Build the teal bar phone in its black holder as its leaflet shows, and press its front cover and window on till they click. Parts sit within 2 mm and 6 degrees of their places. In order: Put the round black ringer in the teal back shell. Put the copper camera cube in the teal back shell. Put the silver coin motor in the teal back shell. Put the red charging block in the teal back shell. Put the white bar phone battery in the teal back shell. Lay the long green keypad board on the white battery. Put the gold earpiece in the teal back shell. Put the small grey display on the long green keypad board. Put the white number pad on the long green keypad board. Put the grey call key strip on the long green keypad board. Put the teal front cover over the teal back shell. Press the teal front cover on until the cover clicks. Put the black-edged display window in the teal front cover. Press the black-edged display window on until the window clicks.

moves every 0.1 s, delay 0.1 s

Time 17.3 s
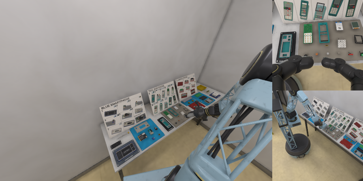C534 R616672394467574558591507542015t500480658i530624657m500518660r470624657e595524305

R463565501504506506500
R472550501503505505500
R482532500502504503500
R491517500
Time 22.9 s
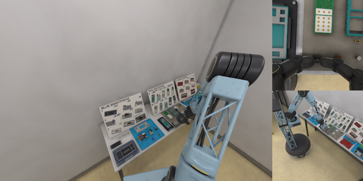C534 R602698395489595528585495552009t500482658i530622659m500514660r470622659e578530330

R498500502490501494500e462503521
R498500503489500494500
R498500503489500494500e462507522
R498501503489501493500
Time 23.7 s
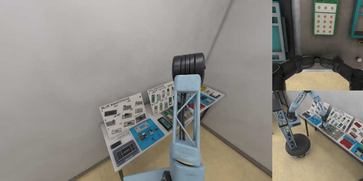C534 R602699396504600503585495552009t500482658i530622659m500514660r470622659e553535345

hold
R499502500
hold
hold
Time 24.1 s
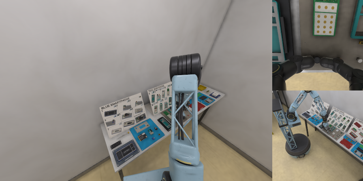C534 R602699396505600503585495552009t500482658i530622659m500515660r470622659e553535345

R500499500
R500497500
R500495500
R499493500
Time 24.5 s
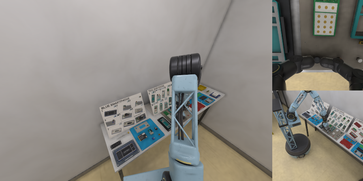C534 R602699396505600503585495552009t500482658i530622659m500515660r470622659e552535345

R493492501
R485492503
R469494506
R456497509
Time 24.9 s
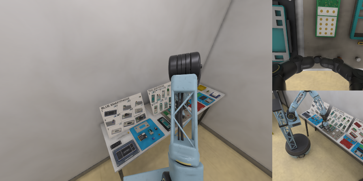C534 R598696397505600503585495552009t500482658i530622659m500515660r470622659e548533343

R449499510
R449500510
R454500508
R460501507
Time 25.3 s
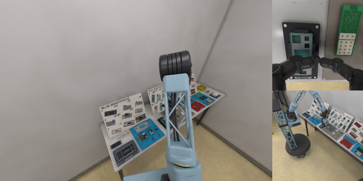C534 R578695401505600503585494552009t500482658i530622659m500515660r470622659e535532341

R472500505
R482500504
R492502502
R497505501
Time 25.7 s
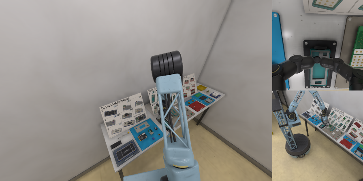C534 R567695403505600503585494552009t500482658i530622659m500515660r470622659e530533341

R500505500500500501500
R501503500
R501502500
R500502500
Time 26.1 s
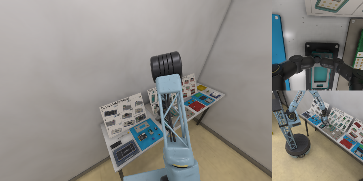C534 R567697403504600503585495552009t500482658i530622659m500515660r470622659e531534342

hold
hold
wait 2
R501501500
R501503499
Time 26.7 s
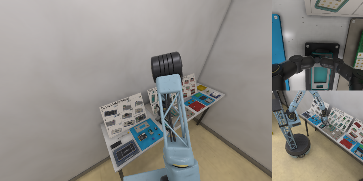C534 R567697403504600503585495552009t500482658i530622659m500515660r470622659e531534342

R501504500
hold
hold
hold
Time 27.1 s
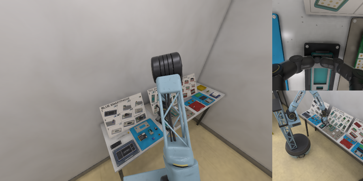C534 R567698403504600503585495552009t500482658i530622659m500515660r470622659e532534343

R500499500
hold
R500500500
R501501500
hold
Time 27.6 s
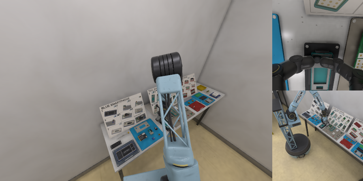C534 R567698403504600503585495552009t500482658i530622659m500515660r470622659e532534343

R500501500
hold
hold
hold
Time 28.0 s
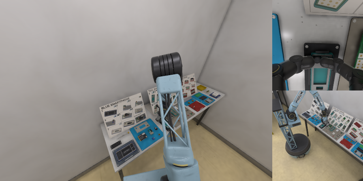C534 R567699403504600503585495552010t500482658i530622659m500515660r470622659e532534343

Rm500499500
Rt500499500m500501500
hold
Rt500498500m500502500
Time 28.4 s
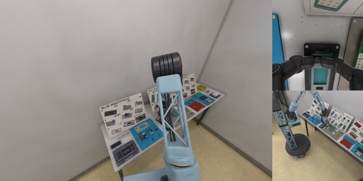C534 R567699403504600503585495552010t500482658i530622659m500515660r470622659e532534343

hold
Rt500496501m500503500
Rt500496501
Rt500496501
R500500500t500496501
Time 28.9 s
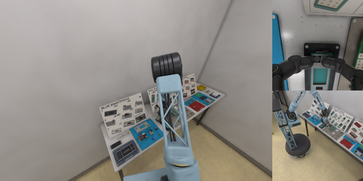C534 R567699403504600503585495552017t500478658i530622659m500518660r470622659e532534343

hold
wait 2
R500497500
R501494500t500502501i500502498m500498500r500502498
R506492500t500506500m500495500
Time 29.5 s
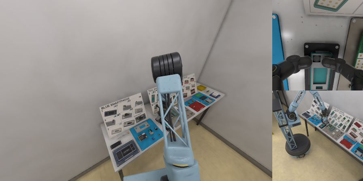C534 R567697403504600503585495552018t500476658i530623659m500518660r470623659e532534342

R515492500i500502498r500502498
R530494500500499500500t500506500m500497500
R544496499t500500499i500502498m500499499r500502498
R551498499500499499500t500500499i500503497m500499500r500503497
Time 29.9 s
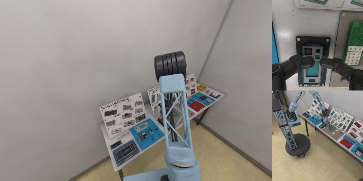C534 R578695403504600503585495553008t500482658i530622660m500514660r470622660e538533342

R552499499
R551500499501499499500i500502498m500499500r500502498
R551500499501499499500t500501500i500503497m500501500r500503497
R546501499t500502501i500505496m500501500r500505496
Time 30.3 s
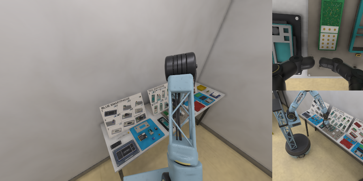C534 R599695403505600504584494554008t500482657i530621661m500513660r470621661e550535345

R539502499500499499500
R528501500i500504496r500504496
R518500500t500501500i500501499r500501499
R508501500
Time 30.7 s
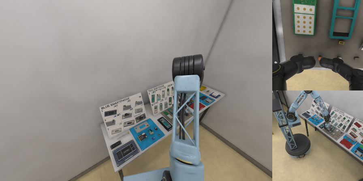C534 R611695403505600504583494555007t500484658i530625657m500514660r470625657e557537346

R503504500
R500505500
R499504500
hold
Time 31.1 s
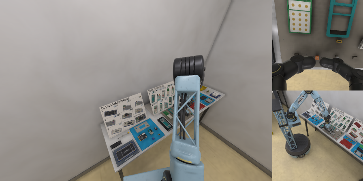C534 R612697403506600504583493555007t500484658i530625657m500514660r470625657e558538347

hold
hold
R500503500500502500500
R501505499500504500500
R501506499
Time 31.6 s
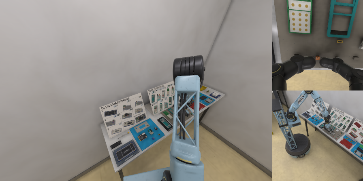C534 R612698403506600504585493553007t500484658i530625657m500514660r470625657e558538348

R501504500
R500502500
hold
Rt500502500m500498500
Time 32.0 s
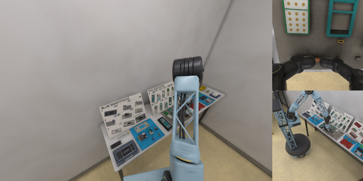C534 R613699402506600503585493552007t500484658i530625657m500514660r470625657e558539349

R500500500t500505500m500495500
hold
Rt500505500m500495500
Rt500500499i500499501m500499499r500499501
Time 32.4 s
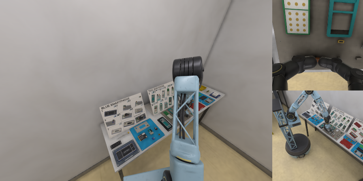C534 R613699403506600504585493552002t500486659i530625657m500512661r470625657e558539349

Ri500497502r500497502
Ri500497503r500497503
Ri500497502r500497502
Ri500498502r500498502
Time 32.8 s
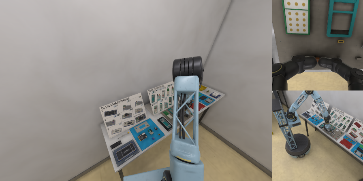C534 R613699403506600504585493552002t500486658i530621660m500511660r470621660e558539349

hold
R500499500
R500497500
R500494500
R499493500
R494492500
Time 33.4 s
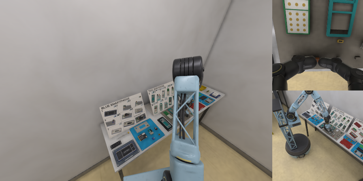C534 R613698403506600504585493552002t500486658i530621661m500511660r470621661e558538348

R486493501
R472494502
R461496504
R454498505
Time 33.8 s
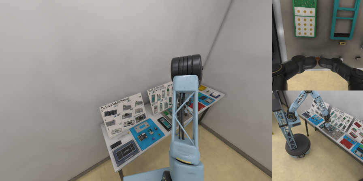C534 R605695403506600504585493552002t500486658i530621661m500511660r470621661e551536346

R453499504
R453500504
R454501504
R458501505
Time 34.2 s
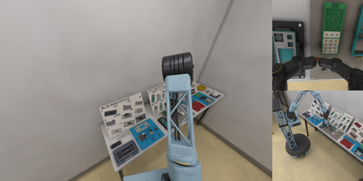C534 R586695405506600504585493552002t500486658i530621661m500511660r470621661e539534344

R464502504
R474502502
R484502501
R493503500
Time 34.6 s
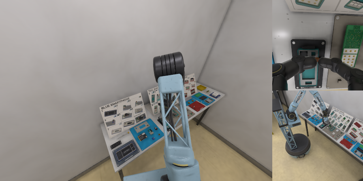C534 R573696406507600504585493552002t500486658i530621661m500511660r470621661e533534343

R498504500
R500504500500500501500
R500504500
R500503500
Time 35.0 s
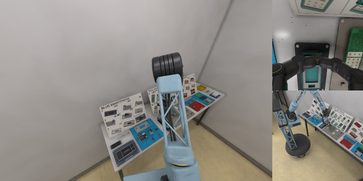C534 R572697406506600504585493552002t500486658i530621661m500511660r470621661e533535344

R500502500
hold
hold
R501501500500499500500
hold
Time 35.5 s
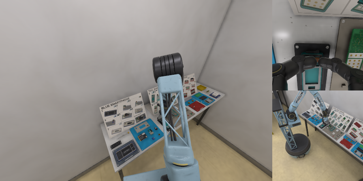C534 R572698406506600504585493552002t500486658i530621661m500511660r470621661e534535344

R501502500
R500503500
hold
hold
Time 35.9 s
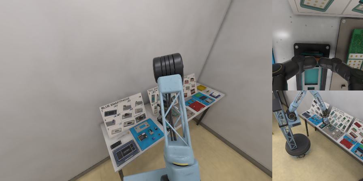C534 R572699406505600504585494552002t500486658i530621661m500511660r470621661e534536345

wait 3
Rm500501500
Rt500499500
Rt500498500m500502500
Rm500502500
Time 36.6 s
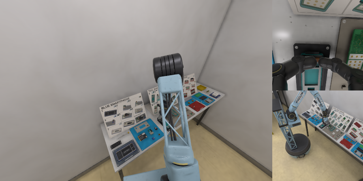C534 R572699406505600504585493552003t500486658i530621661m500512660r470621661e534536345

Rt500496500m500503500
Rt500496500
hold
Rt500499500i500501499m500501500r500501499
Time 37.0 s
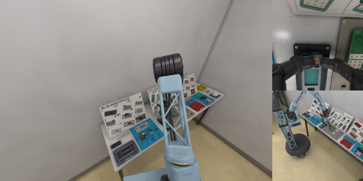C534 R572699406505600504585493552010t500481658i530621661m500515660r470621661e534536345

Ri500502498r500502498
Ri500503497r500503497
Ri500503497r500503497
hold
hold
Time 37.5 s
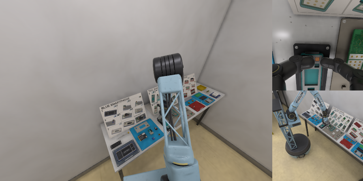C534 R572699406505600504585493552010t500482658i530624658m500515660r470624658e534536345

R500497500
R501493500t500502500m500499500
R507491500t500501500i500499501r500499501
R514492501i500501500r500501500
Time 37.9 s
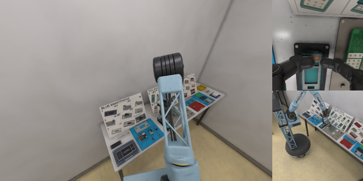C534 R573697407506600504585493552009t500483657i530624657m500515660r470624657e534535344

R528494501i500500501r500499501
R540496502t500501500i500501499r500501499
R547497502e523505507
R548498503i500501499r500501499
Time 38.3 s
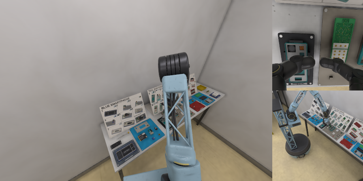C534 R587695407505600504585494552008t500483658i530622659m500515660r470624657e542535345

R547499502i500504496
R548500502
R548501502i500504497
R546501502500501499500
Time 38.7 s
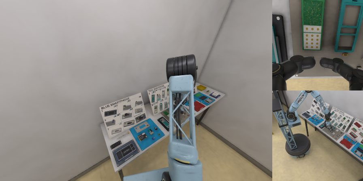C534 R606695408505600503585494552008t500483658i530623659m500515660r470625657e553538348

R542502502i500502498
R536502502
R526501501
R517500501
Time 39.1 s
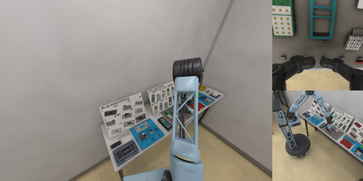C534 R621696409505600503585494552008t500483658i530625656m500515660r470625657e561541351

R507502500
R502504500
R500505500
R500503500
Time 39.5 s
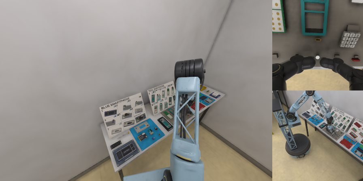C534 R623697409506600503585493552008t500483658i530625656m500515660r470625657e563542352

hold
hold
R500503500
R501505500
R501506500
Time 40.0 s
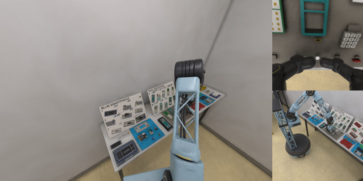C534 R623698409506600503585493552008t500483658i530625656m500515660r470625657e563543353

R500504500
hold
R500501500
Rt500501500m500499500
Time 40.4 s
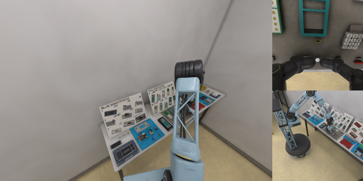C534 R623699409506600503585493552008t500483658i530625656m500515660r470625657e564544353

Rt500505500m500495500
hold
Rm500495500
Rt500500499i500499501m500499499r500499501
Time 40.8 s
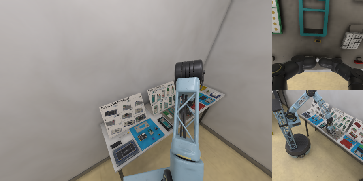C534 R623699409506600503585493552003t500486658i530625656m500512661r470625657e564544353

Ri500497502r500498502
Ri500496503r500497503
Rr500497503
Ri500499502
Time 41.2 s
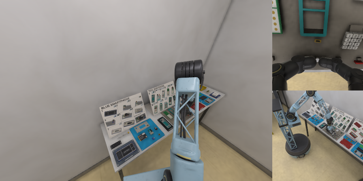C534 R623699409506600503585493552003t500485658i530622659m500512660r470623659e564544353

Rr500499501
Ri500499501
Rr500501499
R500498500
R500497500
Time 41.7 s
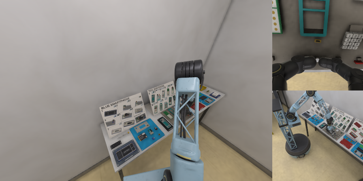C534 R623699409506600503585493552003t500485657i530620661m500512660r470621660e564544353

R500495500r500501499
R499493500
R493492499
R483492497
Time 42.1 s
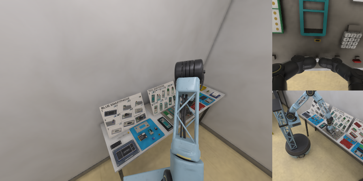C534 R623697409506600504585493552003t500485657i530620661m500512660r470620662e562542352

R466494495
R452495494
R445497493
R444498494
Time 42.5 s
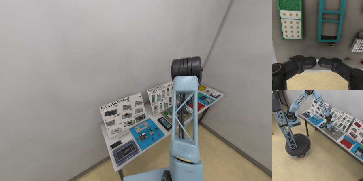C534 R608695407506600504585493552003t500485657i530620660m500512660r470619662e552537347

R444500493
R444501494
R449502493
R456503495
